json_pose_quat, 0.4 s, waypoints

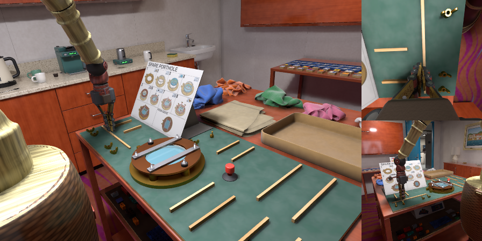R 443 442 39, 0 0 -100, -100 -1 0, 1. Base. Camera 109 -586 487, 53 75 -40, 79 -61 -8
{"arm": {"position": [0.443, 0.442, 0.039], "rotation": [0.000, -0.711, 0.704, -0.002], "gripper": 0.001}, "base": [0.000, 0.000, 0.000]}

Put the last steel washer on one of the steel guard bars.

{"arm": {"position": [0.442, 0.443, 0.048], "rotation": [-0.006, -0.734, 0.679, 0.003], "gripper": 0.000}}
